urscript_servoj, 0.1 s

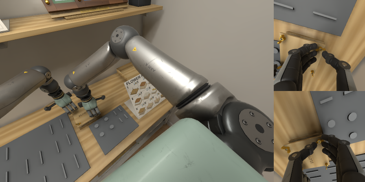R joints 105 -2 -132 79 -50 21 0, 563 1 87, 0 0 -100, -99 11 0, 12, tips 0 -15 145, 23 14 147, 0 14 146, -23 14 146. L joints 87 8 -105 44 -77 9 -37, 674 130 88, 0 0 -100, 96 28 0, 13, tips 0 16 145, 23 -15 146, 0 -14 146, -23 -14 146. Torso joints 768. Base. Head -34 49. Camera 122 -43 692, 54 -37 -75, -56 -83 0
servoj([1.8257, -0.0357, -2.2997, 1.3858, -0.8800, 0.3692, 0.0041]) # right
rq_move(231) # right
set_thumb([0.000, -0.015, 0.145]) # right
set_index([0.023, 0.014, 0.147]) # right
set_middle([0.000, 0.014, 0.146]) # right
set_ring([-0.023, 0.014, 0.146]) # right
servoj([1.5189, 0.1398, -1.8248, 0.7618, -1.3423, 0.1508, -0.6406]) # left
rq_move(229) # left
set_thumb([0.000, 0.016, 0.145]) # left
set_index([0.023, -0.015, 0.146]) # left
set_middle([0.000, -0.014, 0.146]) # left
set_ring([-0.023, -0.014, 0.146]) # left
set_torso([0.768])
set_base([0.000, 0.000, 0.0000])
set_head([-0.5932, 0.8496])

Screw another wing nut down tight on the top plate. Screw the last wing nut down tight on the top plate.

servoj([1.8761, -0.0716, -2.3895, 1.4138, -0.7707, 0.4122, -0.4259]) # right
rq_move(230) # right
set_index([0.023, 0.015, 0.147]) # right
set_ring([-0.023, 0.014, 0.147]) # right
servoj([1.4816, 0.1386, -1.7142, 0.7205, -1.3933, 0.0553, -0.1931]) # left
rq_move(230) # left
set_index([0.023, -0.014, 0.147]) # left
set_base([0.000, 0.000, 0.0001])
set_head([-0.5912, 0.8496])
